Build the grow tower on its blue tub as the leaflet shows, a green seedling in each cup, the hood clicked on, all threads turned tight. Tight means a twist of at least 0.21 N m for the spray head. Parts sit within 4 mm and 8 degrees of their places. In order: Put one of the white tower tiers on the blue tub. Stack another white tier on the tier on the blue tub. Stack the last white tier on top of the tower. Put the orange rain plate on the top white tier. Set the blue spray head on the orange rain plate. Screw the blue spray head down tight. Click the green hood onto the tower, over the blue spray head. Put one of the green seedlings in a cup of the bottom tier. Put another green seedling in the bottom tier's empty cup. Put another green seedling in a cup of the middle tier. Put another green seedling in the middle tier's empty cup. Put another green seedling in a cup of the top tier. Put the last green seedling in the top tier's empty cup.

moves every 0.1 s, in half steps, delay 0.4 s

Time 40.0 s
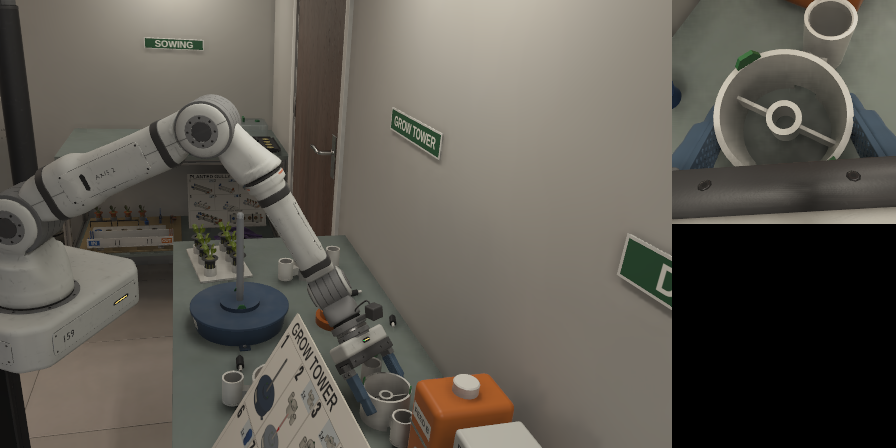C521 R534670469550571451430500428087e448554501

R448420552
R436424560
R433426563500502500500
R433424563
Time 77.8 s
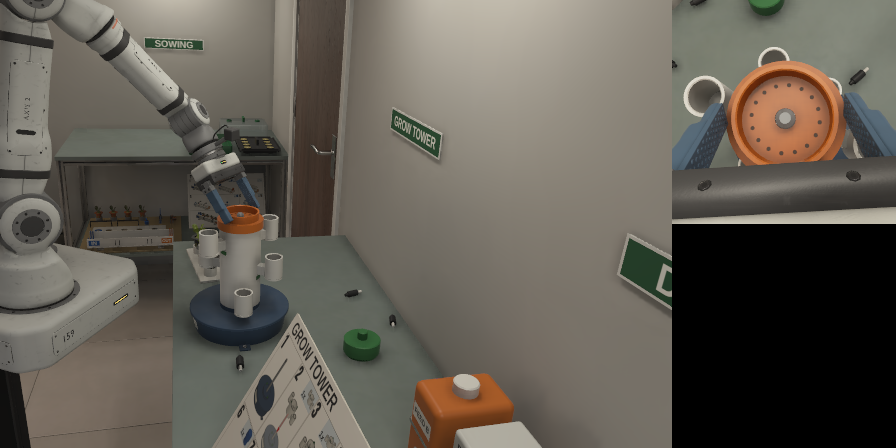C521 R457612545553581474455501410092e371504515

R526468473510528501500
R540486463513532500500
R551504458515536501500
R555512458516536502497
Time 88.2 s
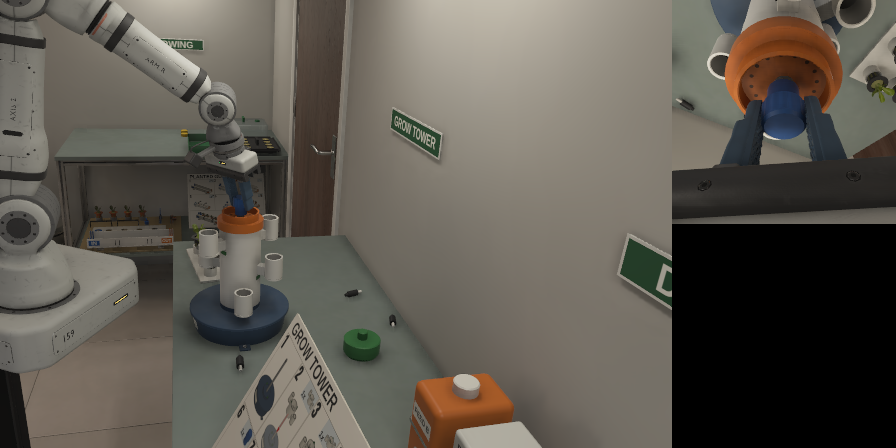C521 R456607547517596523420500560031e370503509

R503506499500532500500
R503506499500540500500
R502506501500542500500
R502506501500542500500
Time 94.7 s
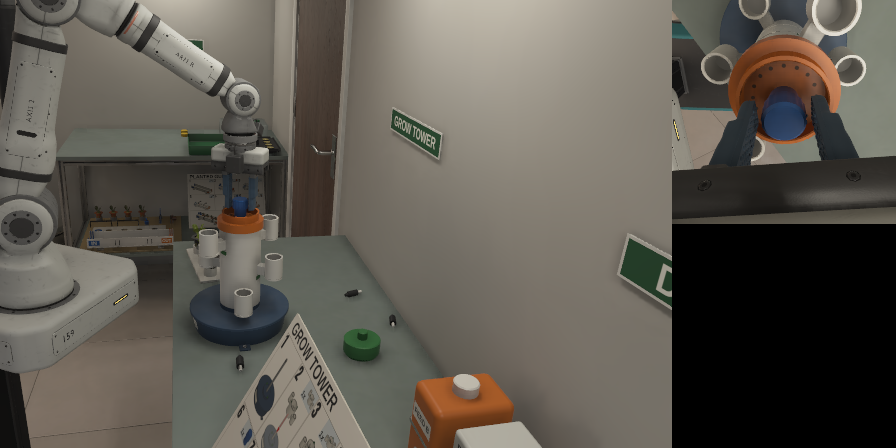C521 R455608546500600500600500491041e380505514

R500500500498382499500
R498500499499382502500
R498500499499382502500
R500500500500384500500
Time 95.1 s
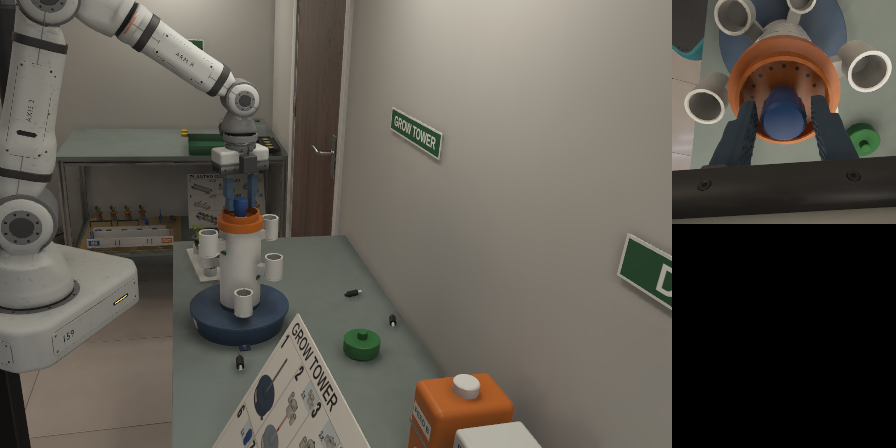C521 R455608546500600500575500566041e380505514

R500500500500384500500
R500500500500384500500
R500500500500382500500
R500500500498382499500
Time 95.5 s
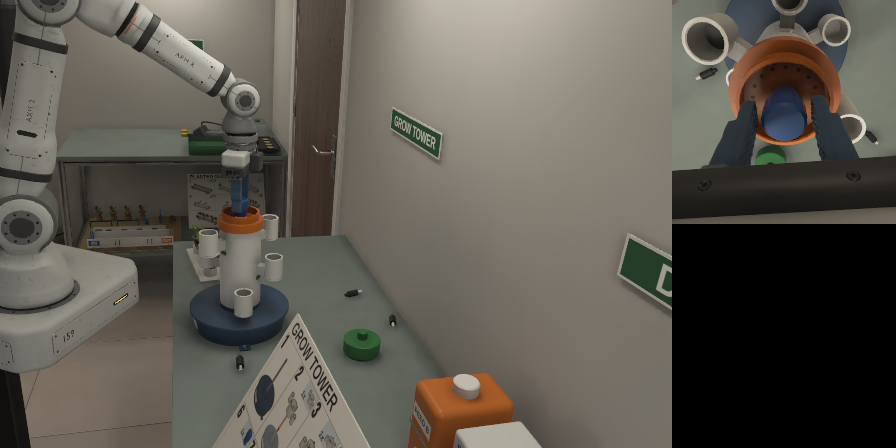C521 R455608546500600500504500600041e380505514

R500500500498382499500
R500500500500382500500
R500500500500384500500
R500500500500384500500
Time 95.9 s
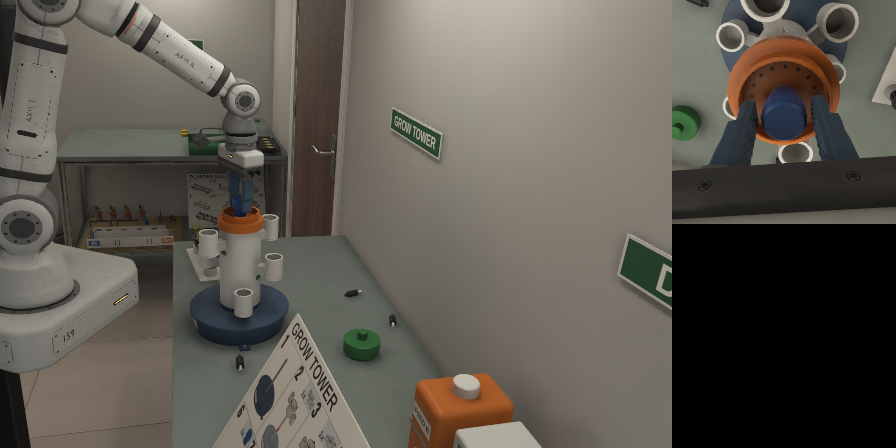C521 R455608546500600501430499572041e380505514

R500500500498382499500
R500500500500382500500
R500500500500384500500
R500498500500384500500
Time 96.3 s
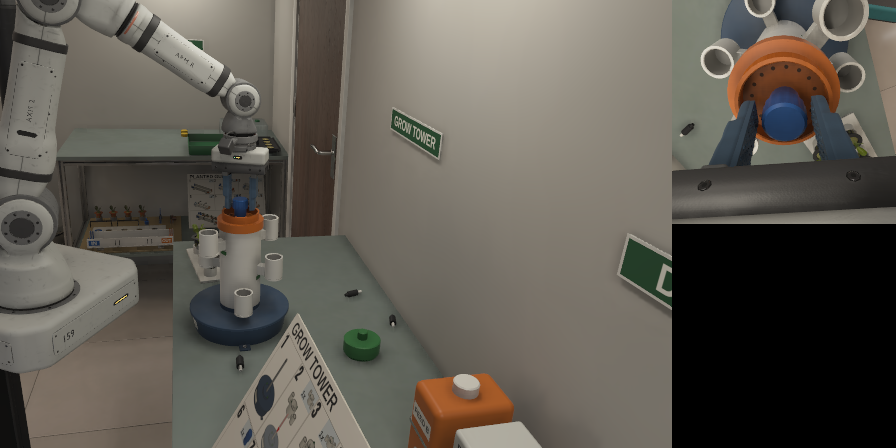C521 R455608546500600500400500499041e380505514

R500500500498382499500
R500500500498382499500
R498500499500390500500
R500498500500428500500
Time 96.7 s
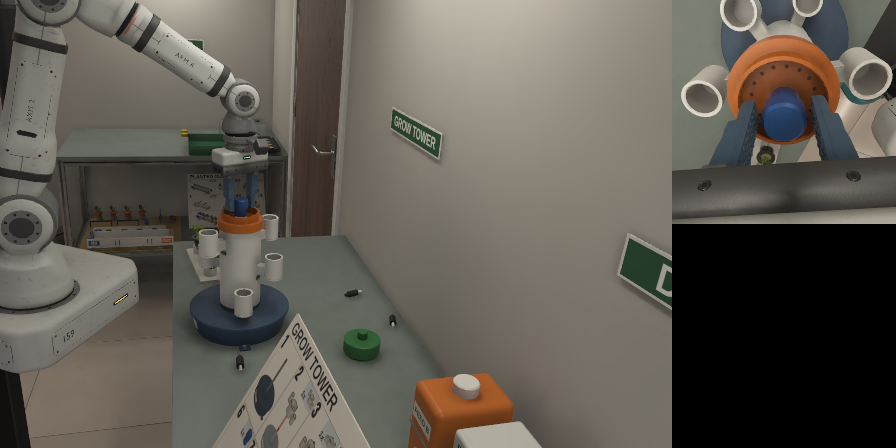C521 R455608546500600500432500427041e380505514

R500500500500470500500
hold
R500500500500500500484
hold
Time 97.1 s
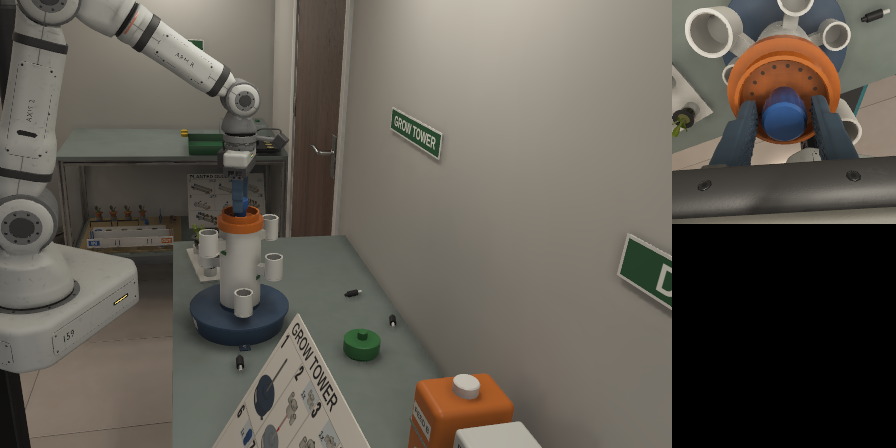C521 R455608546500600500502500400041e380505514

hold
hold
hold
hold
R500500500500508500500
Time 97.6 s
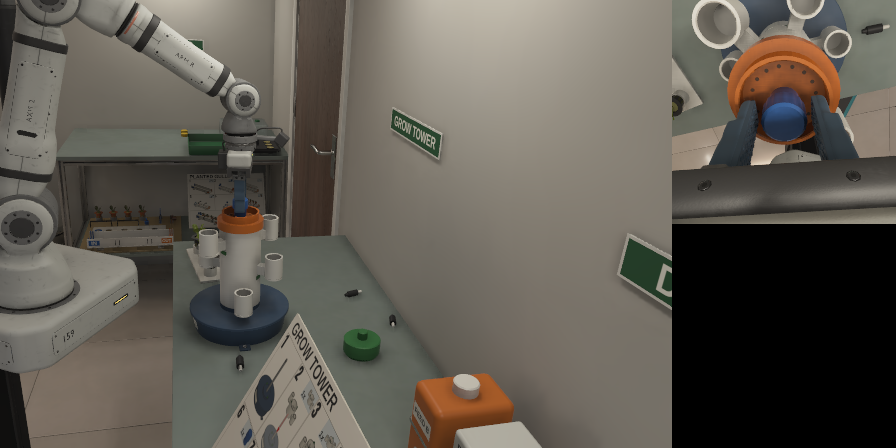C521 R455608546500600500508500400041e380505514

R500500500500544500493
R500500500500584500504
R500500500500606500500
R500500500500610500500
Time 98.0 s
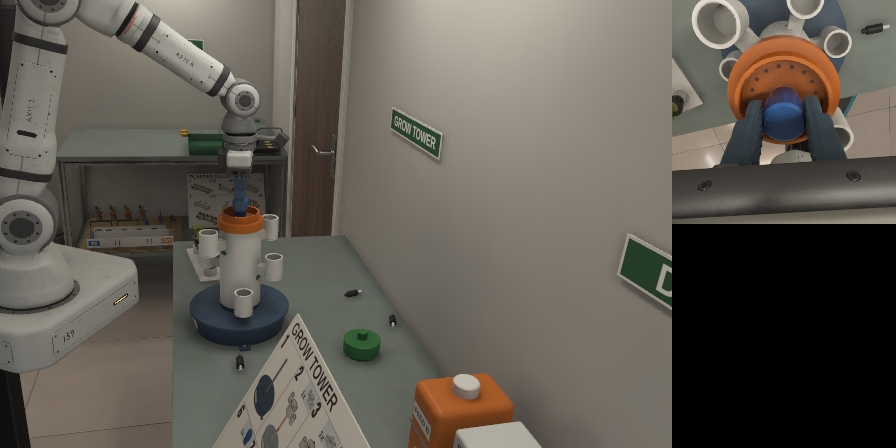C521 R455608546500600500508500400031e380505514

R500500500502612501500
R500500500502612501500
R500500500500614500500
R500500500500614500500
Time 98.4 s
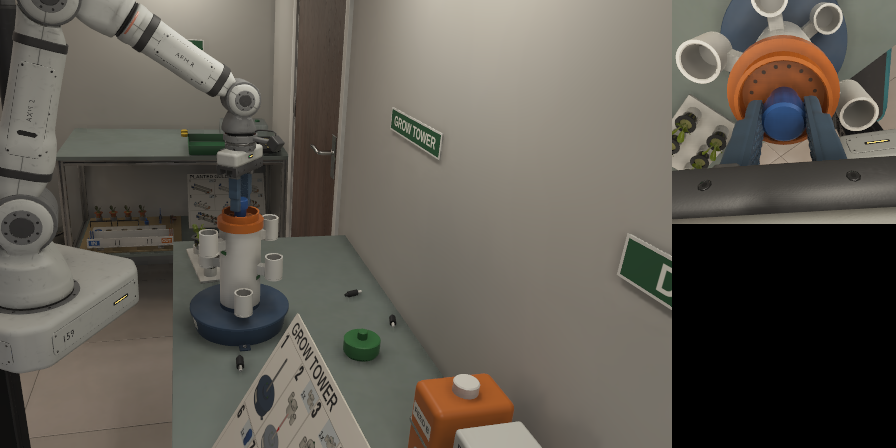C521 R455608546500600500453500412030e380505514

R500500500501612498500
R500500500501612498500
R500500500500612500500
R500500500500612500500
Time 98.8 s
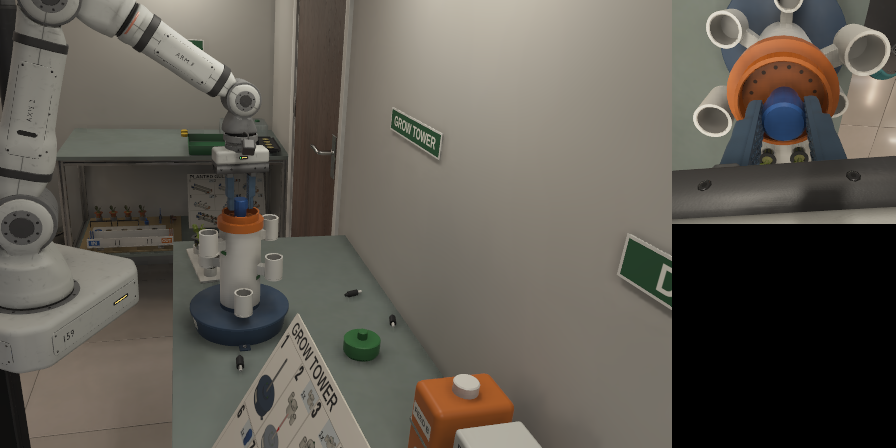C521 R455608546499600500408499461030e380505514

R500500500501612498500
R500500500501614498500
R500500500500614500500
R500500500500612500500
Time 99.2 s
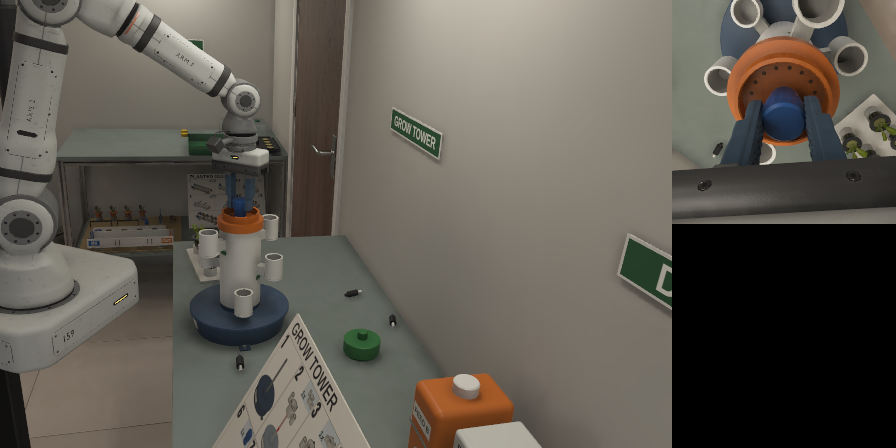C521 R455608546499600500411499545030e380505514

R500500500501612498500
R500500500500612500500
R500500500500612500500
R500500500500612500500
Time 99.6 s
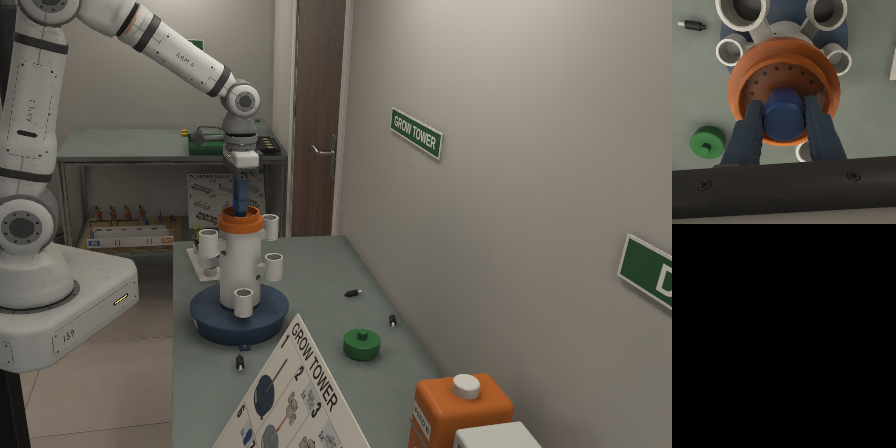C521 R455608546499600500469500595030e380505514

R500500500500612500500
R500500500501614498500
R500500500501614498500
R500500500500612500500
